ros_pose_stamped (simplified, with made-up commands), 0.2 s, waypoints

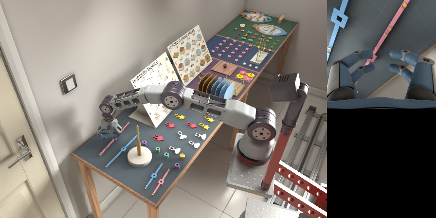R 1063 37 815, 10 -2 -99, 90 42 9, 32, tips 18 -24 130, 18 24 131, -18 24 131, -18 -24 131. Base. Camera 378 1082 2047, 25 -72 -64, -95 -32 0
pose: {position: {x: 1.0629, y: 0.0368, z: 0.8151}, orientation: {x: 0.539, y: 0.840, z: 0.019, w: 0.050}}
gripper: {position: 0.0325}
thumb: {thumb_x: 0.0184, thumb_y: -0.0242, thumb_z: 0.1305}
index: {index_x: 0.0184, index_y: 0.0242, index_z: 0.1305}
middle: {middle_x: -0.0184, middle_y: 0.0242, middle_z: 0.1305}
ring: {ring_x: -0.0184, ring_y: -0.0238, ring_z: 0.1308}
base: {forward: 0.0000, left: 0.0000, turn_left: 0.000}

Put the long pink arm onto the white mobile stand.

pose: {position: {x: 1.0568, y: 0.0469, z: 0.8200}, orientation: {x: 0.665, y: 0.746, z: 0.013, w: 0.025}}
thumb: {thumb_x: 0.0184, thumb_y: -0.0235, thumb_z: 0.1305}
index: {index_x: 0.0184, index_y: 0.0237, index_z: 0.1304}
middle: {middle_x: -0.0184, middle_y: 0.0237, middle_z: 0.1304}
ring: {ring_x: -0.0184, ring_y: -0.0238, ring_z: 0.1307}
